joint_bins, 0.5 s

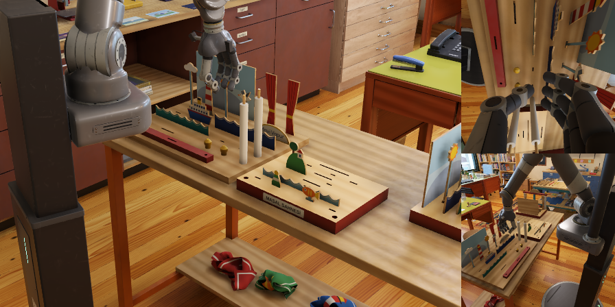R joints -48 31 -24 114 10 37 -13, 526 245 217, 12 3 -99, 95 28 13, 14, tips 0 -20 176, 30 18 178, 0 18 178, -30 17 178. Torso joints 873. Base. Camera -412 -1423 917, 45 77 -44, 86 -50 0

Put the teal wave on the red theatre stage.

103 166 139 105 141 115 164 23 128 128 128 128 128 128 128 128 128 128 128 128 128 128 128 128
